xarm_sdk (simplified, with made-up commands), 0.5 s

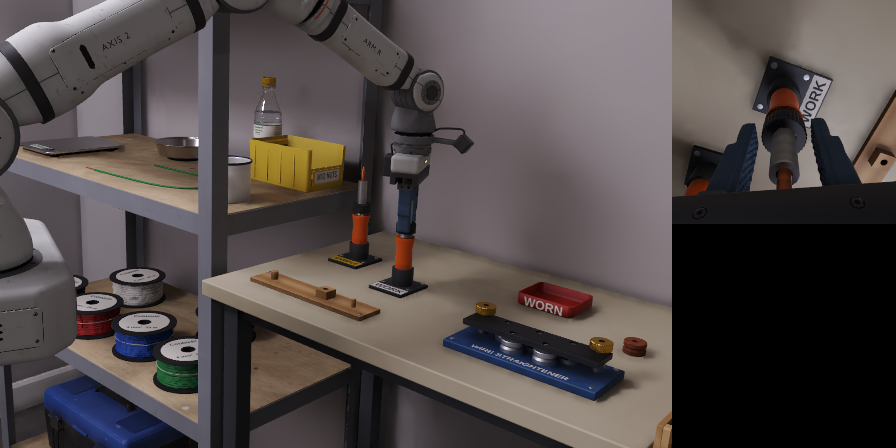R 742 74 119, 0 0 -100, -69 -72 0, 41. Base. Camera 30 -1004 449, 45 85 -26, 89 -46 5
arm.set_servo_cartesian([741.6, 74.0, 118.8, 179.9, 0.3, -43.8])
arm.set_gripper_position(314)
base.move(0.0, 0.0, 0.0)

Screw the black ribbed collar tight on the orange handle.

arm.set_servo_cartesian([741.8, 74.2, 118.9, 180.1, -0.1, -11.6])
arm.set_gripper_position(5)
